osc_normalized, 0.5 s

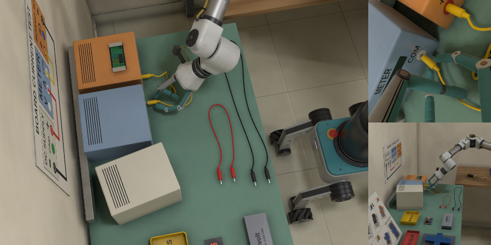R 744 -101 43, 66 1 -75, -75 -1 -66, 46, tips 0 53 155, 15 9 200, -15 9 200. Camera 719 504 1351, -4 -37 -93, -99 15 -2

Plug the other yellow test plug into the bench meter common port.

[-0.046, -0.002, -0.020, -0.005, 0.114, 0.019, 0.47, 0.000, 0.000, 0.000, 0.000, 0.000, 0.000, 0.000, 0.000, 0.000]
